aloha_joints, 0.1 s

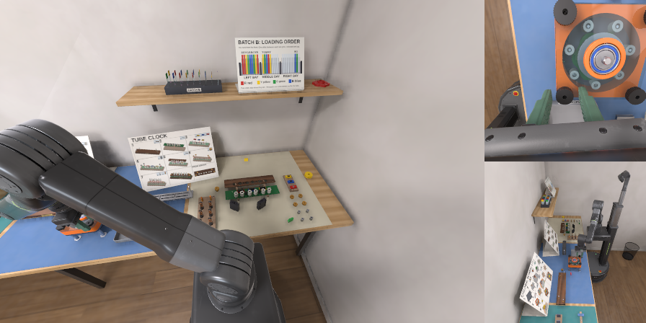R joints -70 53 66 -1 60 -25, 327 551 107, 1 0 -100, 100 9 1, 39. Torso joints 495. Base. Head -9 41. Camera -86 -9 723, 74 -11 -66, -15 -99 0
[-1.230, 0.930, 1.151, -0.010, 1.054, -0.428, 0.36, 0.495, 0.000, 0.000, 0.000, -0.149, 0.722]

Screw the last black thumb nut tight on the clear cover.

[-1.229, 0.930, 1.150, -0.009, 1.055, -0.569, 0.36, 0.495, 0.000, 0.000, 0.000, -0.149, 0.722]
